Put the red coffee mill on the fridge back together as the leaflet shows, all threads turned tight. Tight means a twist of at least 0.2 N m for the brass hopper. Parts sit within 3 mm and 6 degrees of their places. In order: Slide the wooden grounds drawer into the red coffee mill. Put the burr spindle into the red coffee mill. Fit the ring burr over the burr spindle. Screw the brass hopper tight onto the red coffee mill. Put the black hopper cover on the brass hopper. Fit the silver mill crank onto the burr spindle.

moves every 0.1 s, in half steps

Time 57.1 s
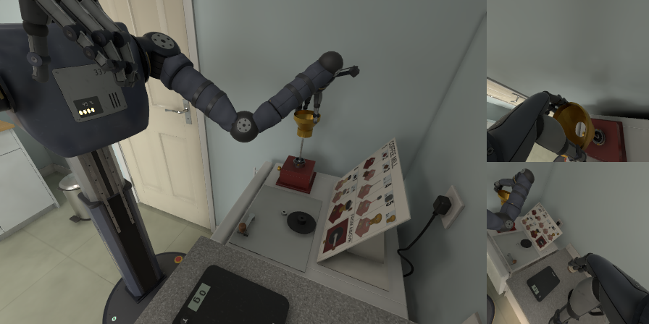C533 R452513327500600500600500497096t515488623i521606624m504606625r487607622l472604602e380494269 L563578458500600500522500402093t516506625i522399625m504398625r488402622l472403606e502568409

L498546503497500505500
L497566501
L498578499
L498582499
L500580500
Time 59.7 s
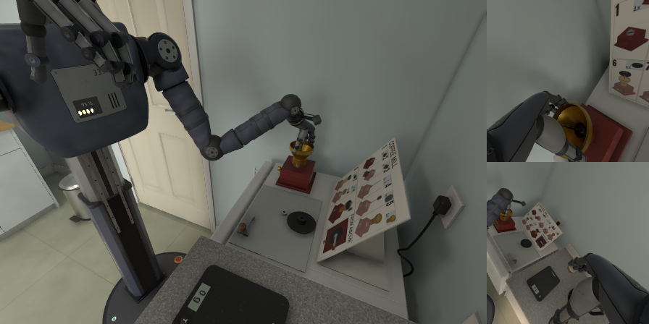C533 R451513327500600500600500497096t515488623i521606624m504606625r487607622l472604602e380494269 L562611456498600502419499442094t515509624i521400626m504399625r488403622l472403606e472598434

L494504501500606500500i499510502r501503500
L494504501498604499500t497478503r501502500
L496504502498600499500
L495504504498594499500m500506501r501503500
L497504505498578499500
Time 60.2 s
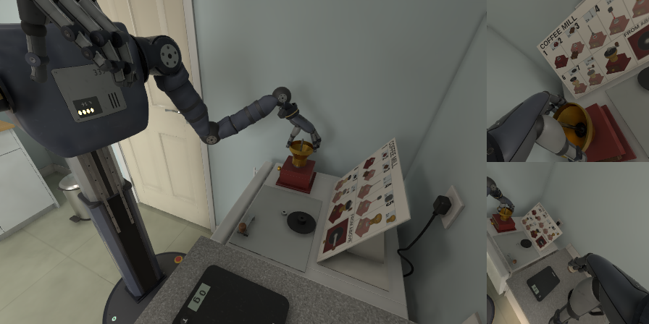C533 R451513327500600500600500497096t515488623i521606624m504606625r487607622l472604602e380494269 L561611456500600504406499534094t516508624i521399626m504399625r488402622l472403606e469596460

L500502504498556499500
L501502503498530499500
hold
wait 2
L502504504t498484503i499508502m500505501
L502504504500498500500t499495501i500503501m500502500r500501500
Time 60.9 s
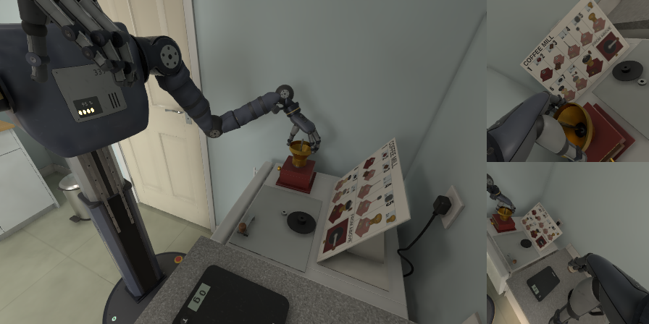C533 R451513327500600500600500497096t515488623i521606624m504606625r487607622l472604602e380494269 L561611456501600503418499557094t516508624i521399626m504399626r488403621l472403606e470593466

L503504502500496500500t500501500i500499500m500499500r500499500l500499500
L503504502500490500500t500502500i500499500m500498500r500498500
L502504501500468500500t500502499i499498499m500496500r500496500l500498499
L503502499499446502500t500502499i499497499m500495499r500495500l500496498e485522457
L503502499499424502500t499506497i499492496m500494498r500489498l500492495
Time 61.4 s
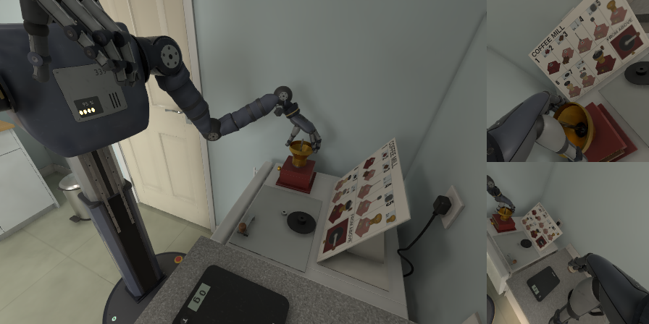C533 R452513328500600500600500497096t515488623i521606624m504606625r487607622l472604602e380494269 L561611456500600503407499537096t516513623i522396625m504394625r488398622l472402605e469596461

L503502499502406501500t499506497i499491495l500489493
L506500499502398501500t499503498i499492495
L507498500500398500500i500496497m500499499l499493495
L506498502502398501500t500498501i500499499l499496497
L504500500502398501500l499496497e538486436
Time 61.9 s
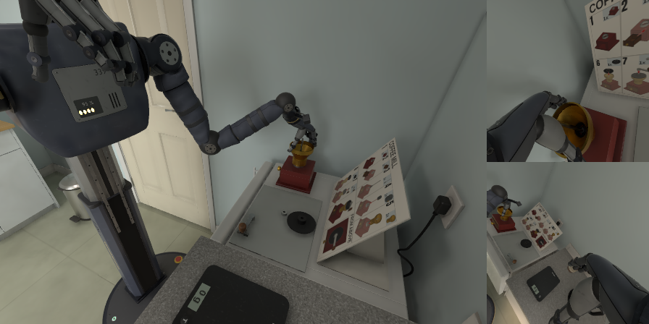C533 R452513327500600500600500497096t515488623i521606624m504606625r487607622l472604602e380494269 L562611457498600501411498455096t515517620i521391623m504390623r488389620l473393601e471599439

L503500502502396501500e548476450
L502500504502396501500i501497498
L502498504502400501500i501496498l499497498
L502498504501406503500
L501498503501424503500i500495497
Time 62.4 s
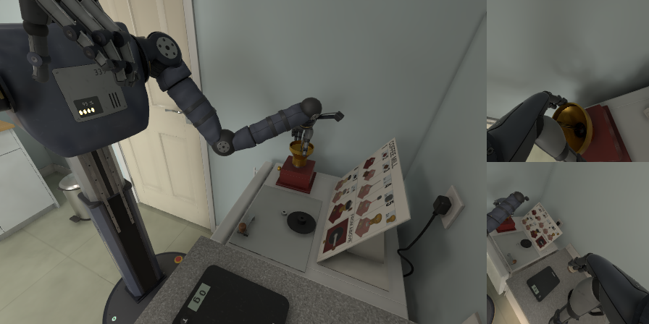C533 R452513327500600500600500497096t515488623i521606624m504606625r487607622l472604602e380494269 L563611458498600499496498400096t515516621i521393624m504390623r488389620l472392600e487589425

L499498502502446501500i500496498
L499500502500470500500i500497498l500499499
L499500502i500495497
Li500494497
Li500496497l499497498
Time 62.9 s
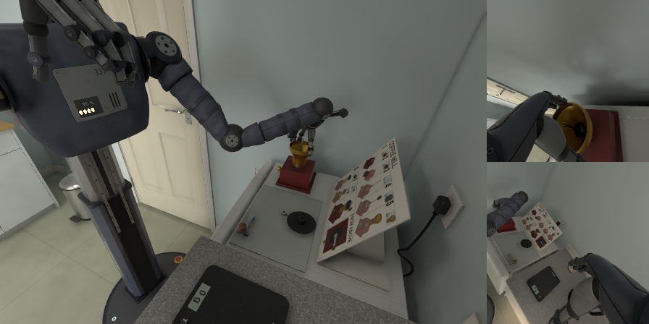C533 R452513327500600500600500497096t515488623i521606624m504606625r487607622l472604602e380494269 L562611458498600498522499402096t515516621i521392623m504390623r488389620l473393601e492585423

Lt500497502i500505502m500504502r500504502l499505503
Lt500495502i500507502r500505502l500506504
L500500500500502500500t500494502i500503501m500505501r500505502l500505503
Lt500495502i500498500m500504501r500504501l500504502
L500500500500502500500t500498501m500506500r500505500
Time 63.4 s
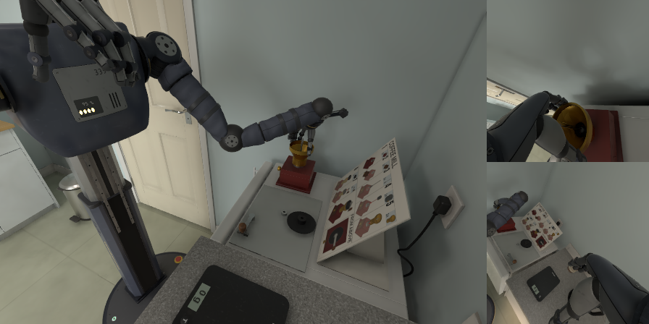C533 R452513327500600500600500497096t515488623i521606624m504606625r487607622l472604602e380494269 L563611458498600498521499402096t515511623i521394624m504396625r488396622l472401605e492585423

L500500500500504500500t500503499m500506500l500502501
L500500500500510500500m500501500r500504500l500501501
L501500498500530500500t500492502i500504501l500499500
L500500496500554500500t500484504i500508502m500503501
L499502494500576500500t500479505i500510503m500506501
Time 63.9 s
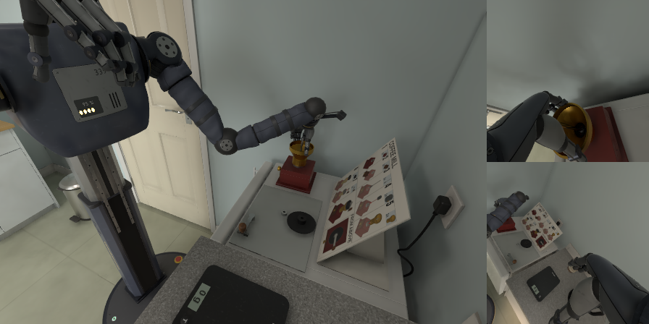C533 R452513327500600500600500497096t515488623i521606624m504606625r487607622l472604602e380494269 L563611457497600499490499400096t516511623i521397625m504399625r488401622l472401605e487589424

L498504496500592500500t499485504i500506502m500504501
L496504495500602500500
L495504497500604500500t499485503i500507502m500504500
L496504500498602499500t499485503m500505500
L494504501498602499500t499484503i500509502m500506500
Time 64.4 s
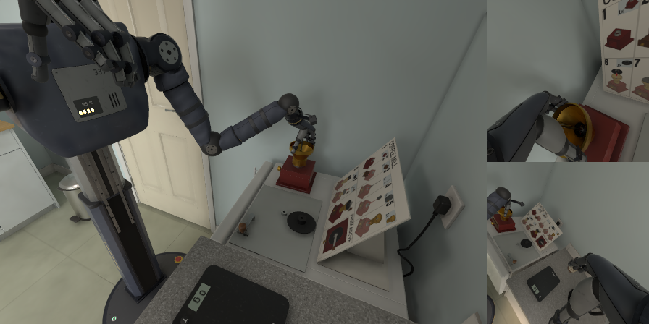C533 R451513327500600500600500497096t515488623i521606624m504606625r487607622l472604602e380494269 L562611456497600502413498451096t516509624i521397625m504399625r488401622l472401605e472599438

L494504501498604499500t499480503i499512502m500508500r500503500l500502501
L496502502498604499500t499479503m500509500r500504500l500503501
L495502504498600499500
L496502507498594499500
L497500505498576499500
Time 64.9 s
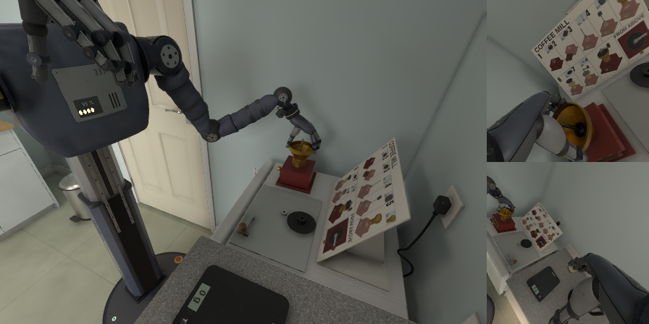C533 R451513327500600500600500497096t515488623i521606624m504606625r487607622l472604602e380494269 L561611456499600504409498541094t517508624i521400625m504399625r488402622l472404606e469596462

L498500506497554498500t496479503i500510502
L500500504497530498500
hold
hold
Lt497484503i499507502m500507501l500501501
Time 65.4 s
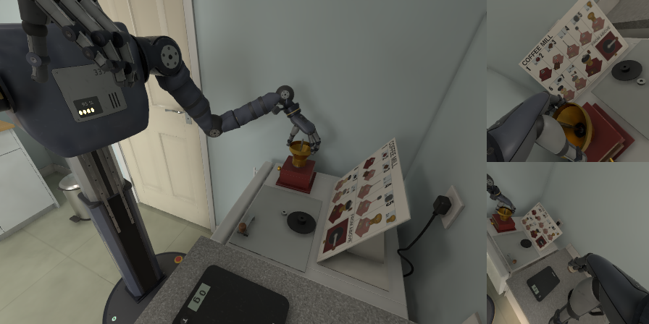C533 R451513327500600500600500497096t515488623i521606624m504606625r487607622l472604602e380494269 L560612456500600503418498558094t516508624i521400626m504399625r488402622l472404606e470593467

L502500504498498499500t499495501i500502500m500502500r500501500l500500501
L502500504498494499500t500501500i500499500m500499500r500499500l500499500
L502500504498488499500t500502500i500498500m500498500r500498500l500498499
L502500504500468500500t500502499i500497499m500497500r500496500l500496498
L502502501500446500500t500502499i500498499m500496500r500495500l500495498
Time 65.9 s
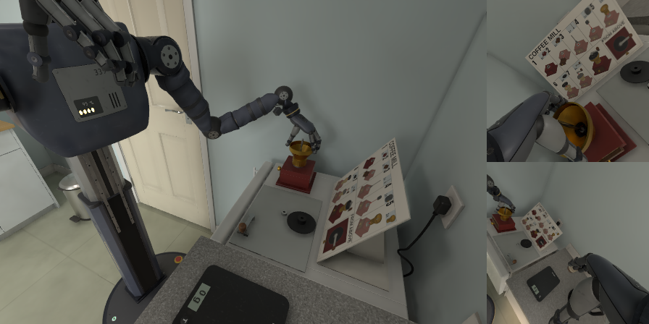C533 R452513327500600500600500497096t515488623i521606624m504606625r487607622l472604602e380494269 L561611456500600503409499542096t516512623i522396625m504396625r488399622l472403606e469594465

L503502499500424500500t500506497i499492496m500492498r500489498l500490495
L504502500502406501500i499490495m500494498l500490494
L504502500501398503500t499502499i499490495l500495496e505518411
L507500500500398500500t499500500i499495497l500497498
L507500500502398501500t499500500i500499499
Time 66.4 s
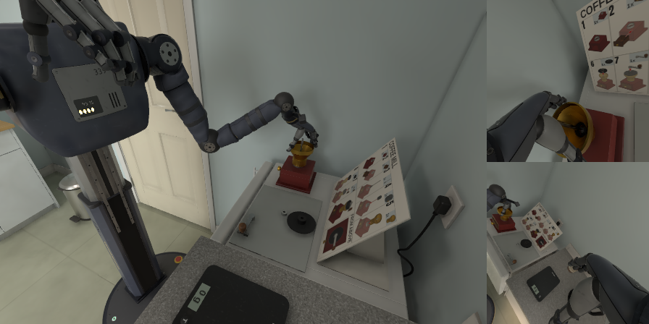C533 R452513327500600500600500497096t515488623i521606624m504606625r487607622l472604602e380494269 L562612457498600501411499455096t515517621i521390622m504389623r488389620l473395602e469599445

L504500500502396501500i500500499
L503498502502396501500t500499500l499497498
L502498504501398503500
L502500504501400503500e565458449
L502500504502406501500t500501500
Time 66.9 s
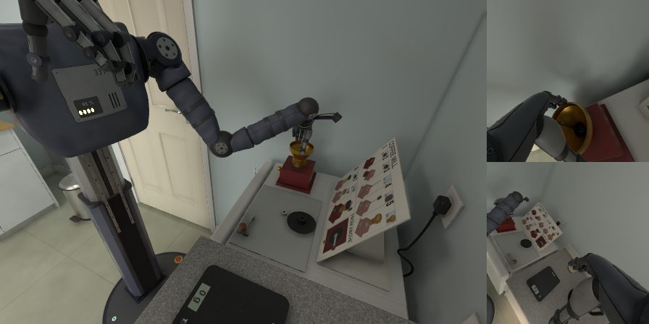C533 R452513327500600500600500497096t515488623i521606624m504606625r487607622l472604602e380494269 L563612457498600499487498401096t515516621i521393624m504389623r488389620l472394601e483592426

L501498503502424501500i501496497
L499498502501444503500i501495496
L499500502501470503500i500496497
L499500502500492500500i500499499
hold
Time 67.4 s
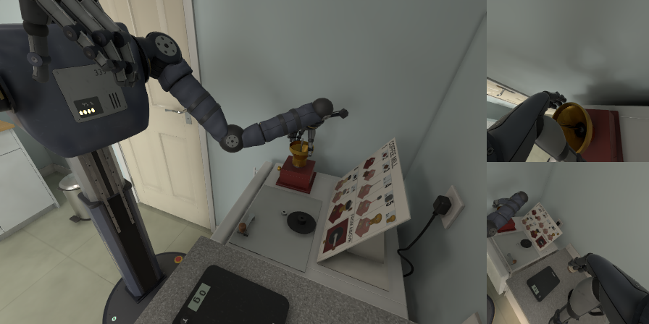C533 R452513327500600500600500497096t515488623i521606624m504606625r487607622l472604602e380494269 L562612458498600498522499402096t515517621i521389621m504389623r488389620l472393601e492585421

hold
Lt500495502i500504502m500504502r500505502l500505503
Lt500493503i500505503m500505503r500506502l500506503
L500500500500502500500i500505503m500505502
Li500504502m500505501r500505500l500505502
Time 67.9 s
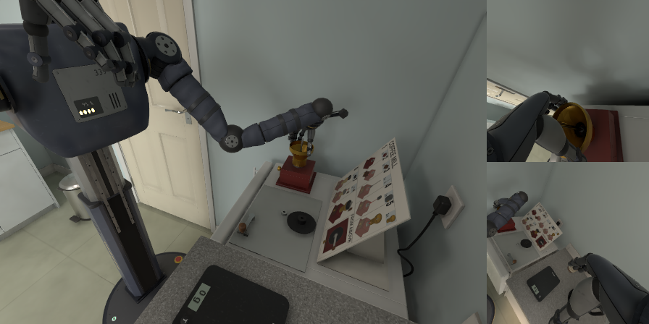C533 R452513327500600500600500497096t515488623i521606624m504606625r487607622l472604602e380494269 L562612458498600498521499402096t515511623i521395624m504395626r488395622l473402606e492585422

L500500500500504500500t500501500i500504502m500505500r500505500l500506503
L500500500500510500500i500501500m500504500r500505500l499505502
L501500498500530500500m500504500r500505500l499505502
L500502496500554500500i500499500m500504500r500505500
L499502494500576500500m500504500r500505500l500507501
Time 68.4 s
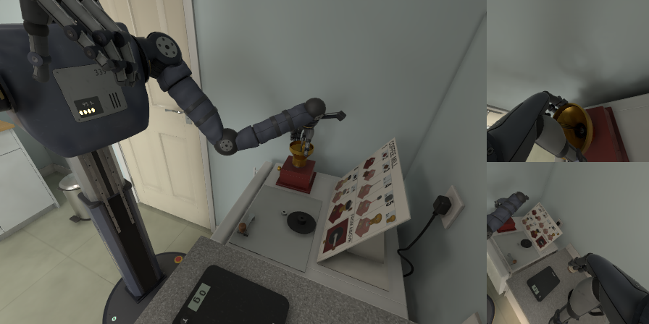C533 R452513327500600500600500497096t515488623i521606624m504606625r487607622l472604602e380494269 L563612458497600499490499400096t515513623i521397625m504400625r488403621l472411609e487589423

L497502493498592499500t500495502i500501501m499500500r499500500l500492497e438546546
L497502493498600499500t500491502i500504501m500501500r500499500
L498502496500604500500t500490502i500505501m500503500e443534582
L497502498500602500500t499488503i500508502m501508500r501503501l501500500e451524604
L497502498498602499500t499487503i500509501m501509500r500502500l500503501
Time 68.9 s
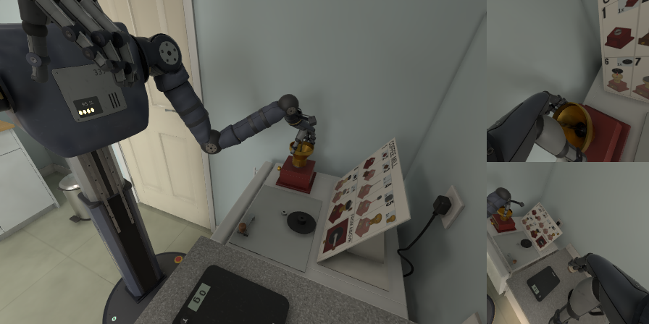C533 R451513327500600500600500497096t515488623i521606624m504606625r487607622l472604602e380494269 L562612456497600503413499451096t515510624i521399626m504400625r488403622l472404606e471599442

L496502500498602499500t499485503m501510500l500503501
L494502501498602499500t499483503
L494502501498600499500t499482504i499507502r500503500
L495502504498594499500t499481504i499508502
L495500504498576499500
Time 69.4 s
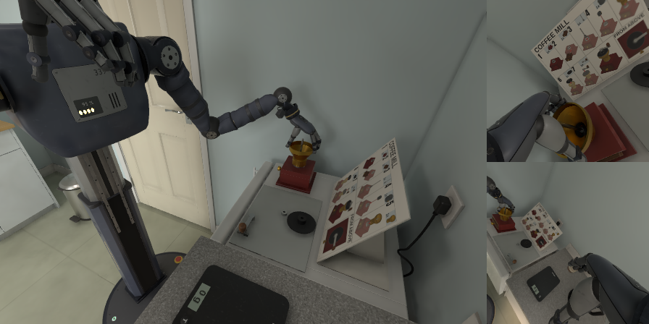C533 R452513327500600500600500497096t515488623i521606624m504606625r487607622l472604602e380494269 L561612456499600504406498535096t515510624i521400626m504400625r487404621l472406607e468595466

L497500505497554498500t500478504i499510502m500511501
L500502504497528498500
L501500503498508499500t500477504i499511502r501504501
hold
hold
Lt498478504m501511500r500502500
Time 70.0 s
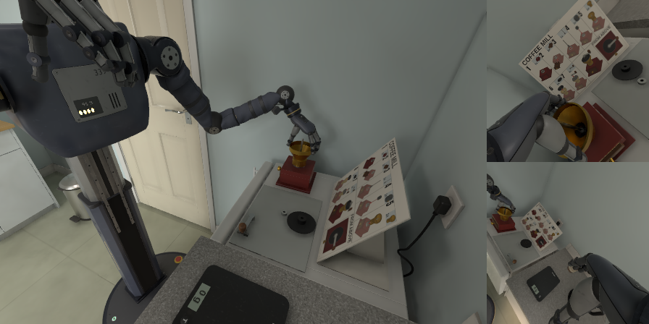C533 R452513327500600500600500497096t515488623i521606624m504606625r487607622l472604602e380494269 L561612456500600503418498558094t516509624i521400626m504400625r487404622l472406607e470591471

hold
Lt499489503i500505501m500506500r500501500
L501502503498498499500t500499500i499500500m499500500r501500500
L500502504498496499500t500501500i500498500m500498500r500499500l500498500
L498502503498494499500t500501500i500497500m500497500r500497500l500497499
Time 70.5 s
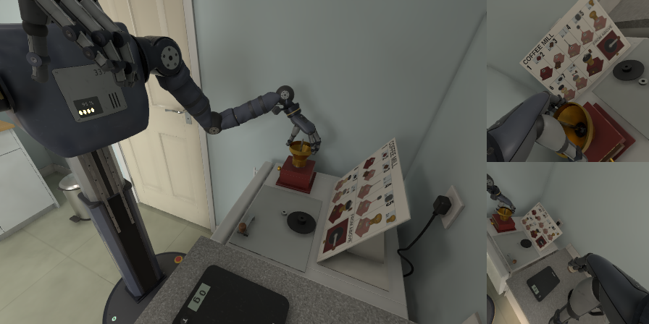C533 R452513327500600500600500497096t515488623i521606624m504606625r487607622l472604602e380494269 L561612456500600503417498556096t516512623i522397625m503398625r487402621l472404607e469592471

L499502502498480499500t500502499i500498499m500497500r500496500l500497498
L503502499500458500500t500506497i499494497m500492498r500490499l500492496
L503502499502434501500t499504498i499493497r500489498l500488494
L503502499502414501500i499493495l499487492e489530431
L506500499500402500500i499494495r500496499l499493495
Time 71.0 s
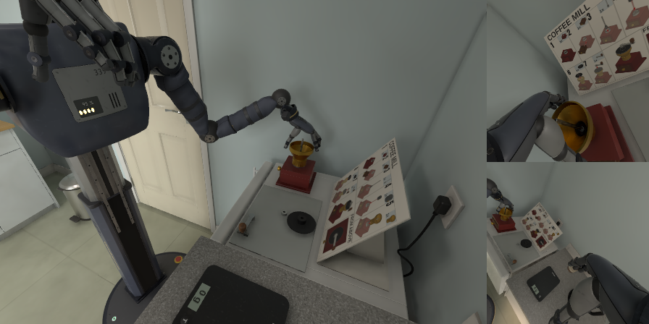C533 R452513327500600500600500497096t515488623i521606624m504606625r487607622l472604602e380494269 L561612457499600502400499502096t515516621i521390622m503390623r487390620l472394601e466597461

L507500497500398500500i500497498l500497498
L506498499502398501500i500500501
L506498499502398501500
L506498502502398501500l499498498
L505498503502398501500
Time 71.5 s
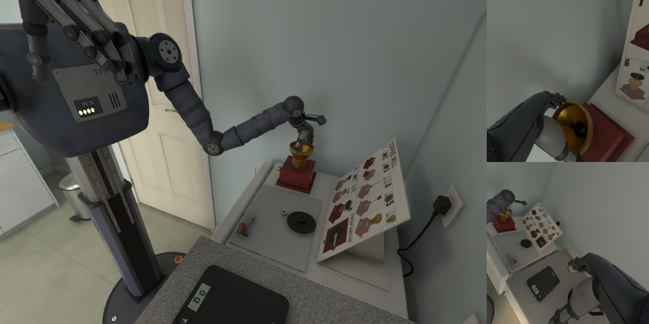C533 R452513327500600500600500497096t515488623i521606624m504606625r487607622l472604602e380494269 L562612457498600500443499418096t515516621i521390622m503390623r487389620l472393601e474598438

L503498502501398503500e563462438
L502500504501402503500l499496498
L502498504502414501500
L501498503502434501500l500498499
L499498502502458501500l500501500e531470477
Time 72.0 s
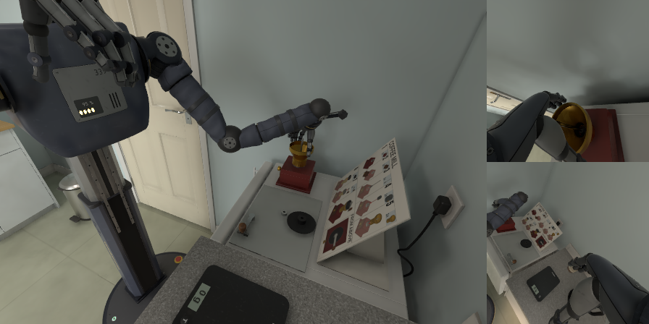C533 R452513327500600500600500497096t515488623i521606624m504606625r487607622l472604602e380494269 L563612458498600499518499402096t515516621i521390622m504390623r487389620l472390599e490587425

hold
hold
L500500500500500500500
Ll500498499
hold
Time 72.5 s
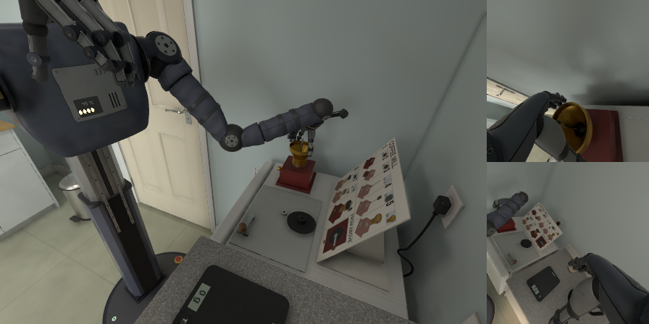C533 R452513327500600500600500497096t515488623i521606624m504606625r487607622l472604602e380494269 L563612458498600499522499402096t515516621i521390622m504390623r487389620l472394601e492585423

Lt500495502i500506503m500506502r500506502l500504503
hold
L499500502500502500500t500495502i500506502l500504502
Li500505501m500505500r500506500
L500500500500504500500t500498501i500499500m500505500l500499500
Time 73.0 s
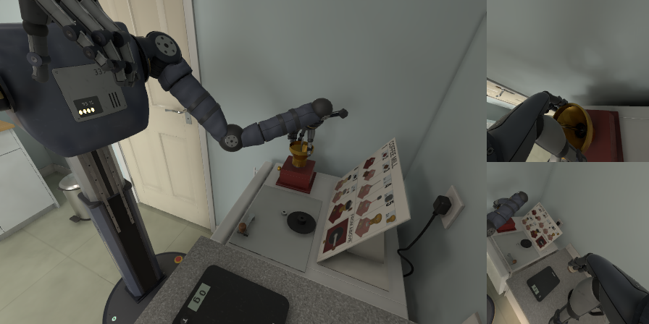C533 R452513327500600500600500497096t515488623i521606624m504606625r487607622l472604602e380494269 L562612458498600499521499402096t515512623i521397625m504398625r487398621l472399604e492585423

L499502497499506502500t500502499m500505500r500505500l500497499
L500502496499518502500m500505500r500506500l500495497
L500502496498540499500t500496501i500502500m500501500r500503500l500498499
L500500496498566499500t500488504i500506502m501503501l500501501
L499500494500588500500t500481505i500510503m501506501
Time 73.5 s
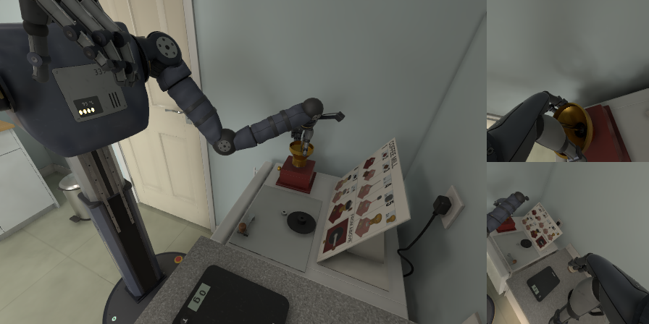C533 R452513327500600500600500497096t515488623i521606624m504606625r487607622l472604602e380494269 L563612458497600499490499400096t515512623i521397625m503399625r487403621l472396602e486590426

L499502494500598500500t500484504i500507502l499500500
L498504496498602499500i500507502e439540563
L497504498498604499500t499485503i500508502m500507500l500498499
L495504497498602499500t500484503i500509502
L496504500498602499500t499483503
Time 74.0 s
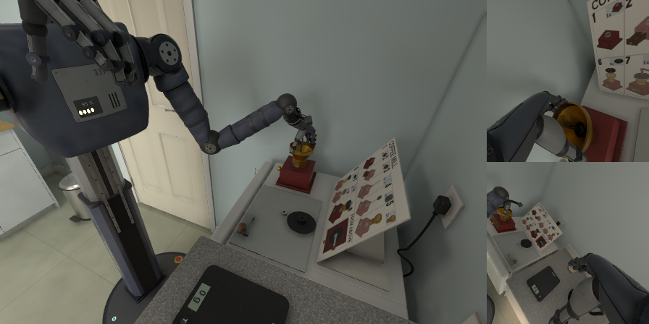C533 R451513327500600500600500497096t515488623i521606624m504606625r487607622l472604602e380494269 L562612456497600502408499460095t516509624i521398626m503399625r487402621l472395602e470599442

L494502501498602499500t499482503i499510502m501508500r500501500l500501500
L494502501498600499500
L495502504498598499500
L497502505498586499500r500503501l500497498
L497500505498566499500
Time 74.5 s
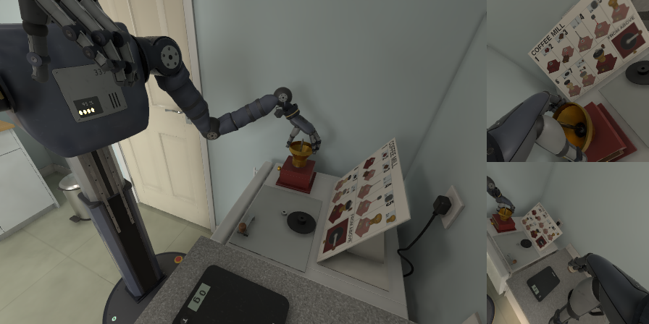C533 R451513327500600500600500497096t515488623i521606624m504606625r487607622l472604602e380494269 L561612456500600504411498546095t516509624i521399626m504400625r487403622l472395601e468595465

L498500503497542501500
L501500503497518501500
L501500503498504499500
hold
hold
Lt499491502i500504501m500504501r500501500
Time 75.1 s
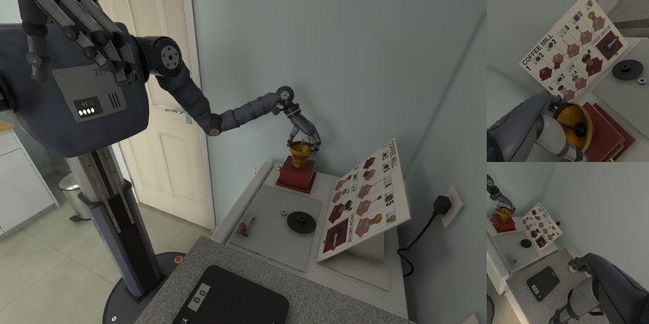C533 R452513327500600500600500497096t515488623i521606624m504606625r487607622l472604602e380494269 L561612456500600503418498557095t516509624i521399626m504400625r487403622l472394600e470593469

L501500503500498500500t501500500i499500500m500500501r500501500
L501500503500496500500t500501500i500499500m500499500r500498500l500498499
L501500503498490499500t500502500i500498500m500498500r500497500l500497498
L502502501498468499500t499503499i500498499m500496499r500496500l500496497
L503502499500446500500t499506498i499493497m500492498r500488498l500493494
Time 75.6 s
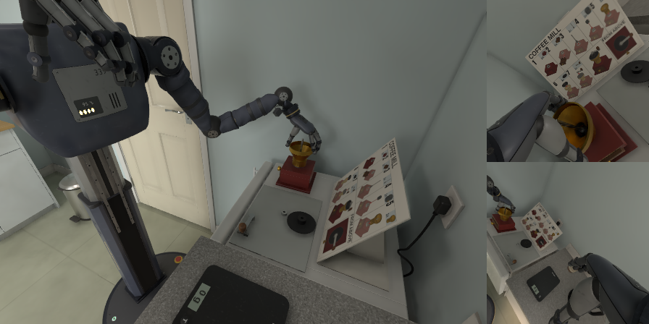C533 R452513327500600500600500497096t515488623i521606624m504606625r487607622l472604602e380494269 L561612456500600503409499542096t516513623i522396625m504395625r487399622l472390598e468594467

L501502498501424503500t499506497i499493496l500495497
L503502499501406503500t499503498i499492495l500499500e493526425
L506500499502400501500i499493495l500504503
L506500499502398501500i500498498l500506504
L506498502502398501500t500499500i500501501l500504503
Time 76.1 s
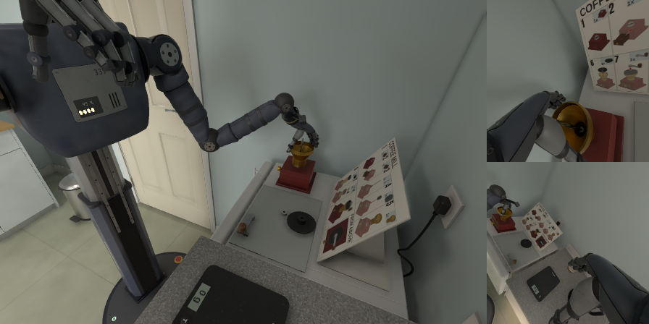C533 R452513327500600500600500497096t515488623i521606624m504606625r487607622l472604602e380494269 L562612457497600501411498455096t515516621i521387620m504390623r487390620l472391599e469599447

L506498502502398501500i500503502
L503500502502396501500
L503500502502398501500
L502498504502400501500
L502498504501406503500
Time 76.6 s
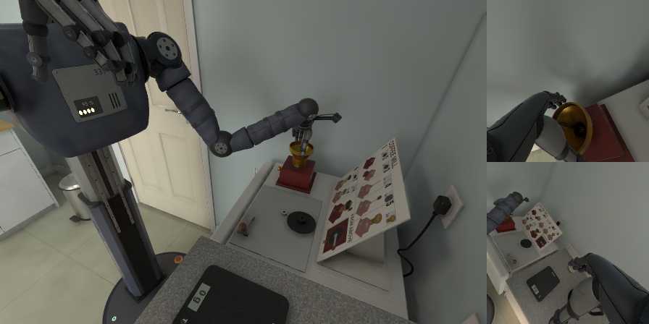C533 R452513327500600500600500497096t515488623i521606624m504606625r487607622l472604602e380494269 L562612457498600499487498401096t515516621i521390622m504390623r487390620l472392600e483592427

L501500503501424503500
L500500504502446501500
L501500503502470501500
L500498500
hold
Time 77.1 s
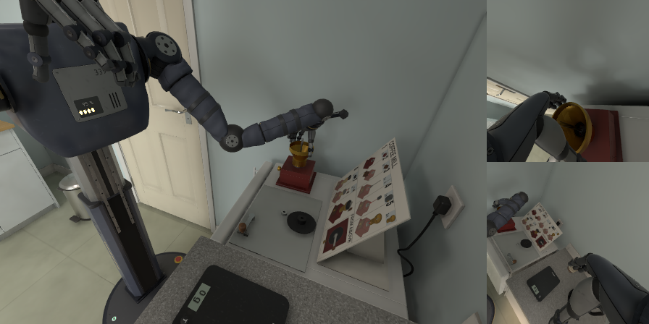C533 R452513327500600500600500497096t515488623i521606624m504606625r487607622l472604602e380494269 L563612458498600499522499402096t515516621i521390622m504390623r487390620l472392600e492585422

hold
Lt500497502i500503502m500504502r500504502l500505503
L500500500498502499500t500496502i500504502m500505502r500505502
Lt500495502i500505502r500505501l500504503
L499500502500502500500t500495502i500505502m500504501r500505500
L499500502500504500500i500503501m500506500r500505500
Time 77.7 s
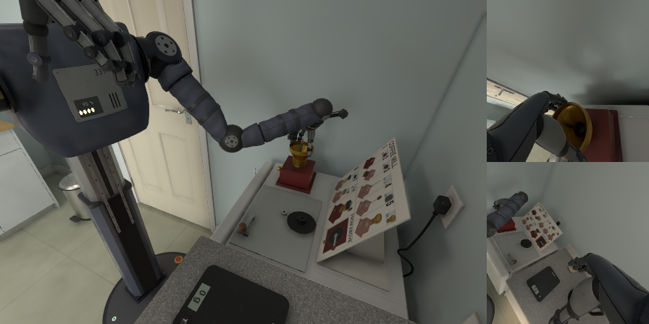C533 R452513327500600500600500497096t515488623i521606624m504606625r487607622l472604602e380494269 L563612458498600498521499402096t515511623i521395624m504395625r487396622l472397603e491585422

L500500500500510500500t500502499r500505500l500502501
L501502498500530500500i500497499m501500500r500505500e479520515
L499502497500554500500t499491503i500506502m500501501l500505503
L499500497500576500500t500482504i500511503m500504501
L499500494500592500500t500476504i500515503m500506500r500502500
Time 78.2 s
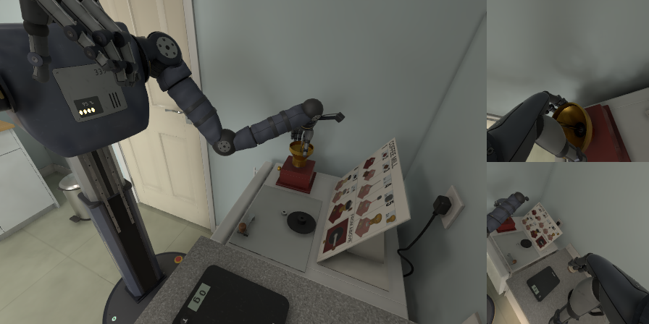C533 R452513327500600500600500497096t515488623i521606624m504606625r487607622l472604602e380494269 L563612457497600499482498402096t516510624i521398625m504398626r487402621l472402605e484591426

L498502496501600498500m500506500r501504501e436544559
L497502498498604499500m500507500l500502501
L496502500498604499500
L496502500499602497500
L496502500499602497500t498478504
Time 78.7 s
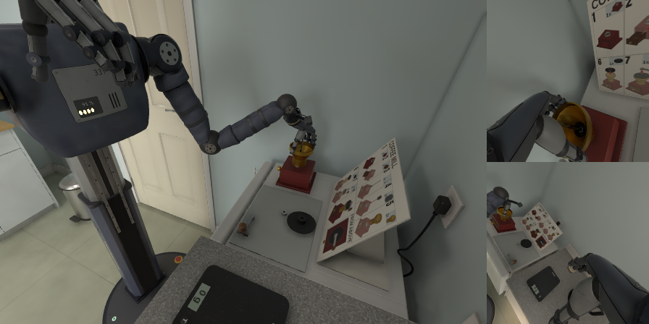C533 R451513327500600500600500497096t515488623i521606624m504606625r487607622l472604602e380494269 L562612456497600502413498451094t517508624i521400626m504399625r487403622l472404607e469599445

L494502501498602499500
L495502504498600499500
L497502505499594497500
L497502505498576496500
L500502504497554498500
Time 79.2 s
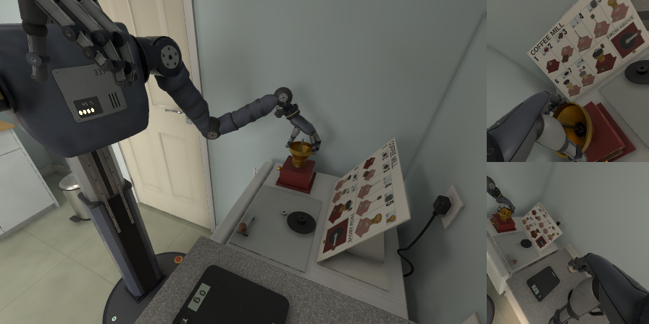C533 R451513327500600500600500497096t515488623i521606624m504606625r487607622l472604602e380494269 L561612456499600504409498541095t516509624i521400626m504399625r487402622l472404607e469594466

L500502504497530498500
hold
hold
hold
Lt499489503i499505501m500503500r500501500
Lt501500500i500501500m500501500r500501500
